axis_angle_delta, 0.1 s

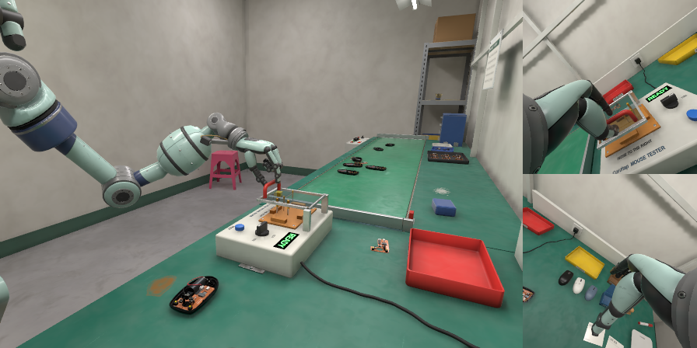R 449 63 398, 0 0 -100, 100 0 0, 96, tips 15 -12 123, 21 106 124, 4 106 125, -13 107 122. L 437 623 144, 41 0 -91, -91 0 -41, 12, tips 15 -28 124, 15 -65 126, 6 -44 74, -10 -40 66. Camera 789 -52 349, -48 85 -24, 87 49 0

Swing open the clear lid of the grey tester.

right position: 0.0 0.0 0.0
left position: 0.1 -0.1 -0.6; rotation: 0.83 0.51 0.23 0.1; gripper: 0.6; thumb: 0.0 -0.4 0.0; index: 0.1 0.6 0.0; middle: 0.0 0.0 0.0; ring: 0.0 0.0 0.0
